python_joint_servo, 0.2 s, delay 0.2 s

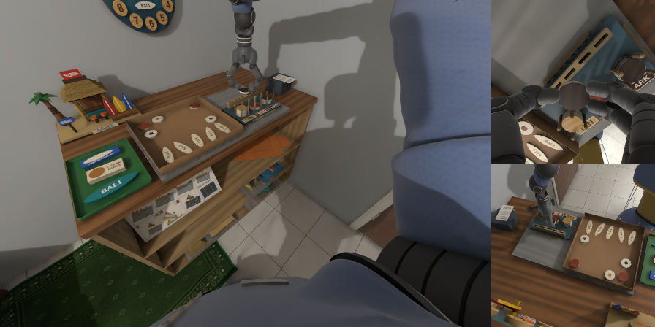R joints 123 23 -126 78 -75 34 -107, 910 -200 106, 1 1 -100, -38 -92 -1, 38, tips 0 -31 159, 15 27 159, -15 32 161. Torso joints 461. Base. Camera 134 -23 454, 65 -15 -74, -23 -97 0
arm.servo_j([2.151, 0.394, -2.194, 1.358, -1.307, 0.586, -1.872])
arm.gripper.move(0.038)
arm.move_thumb(0.000, -0.031, 0.159)
arm.move_index(0.015, 0.027, 0.159)
arm.move_middle(-0.015, 0.032, 0.161)
torso.move(0.461)
base.move(0.000, 0.000, 0.000)

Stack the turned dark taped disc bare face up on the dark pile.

arm.servo_j([2.184, 0.482, -2.269, 1.374, -1.297, 0.586, -1.779])
arm.gripper.move(0.023)
arm.move_thumb(0.000, -0.025, 0.157)
arm.move_middle(-0.015, 0.025, 0.158)
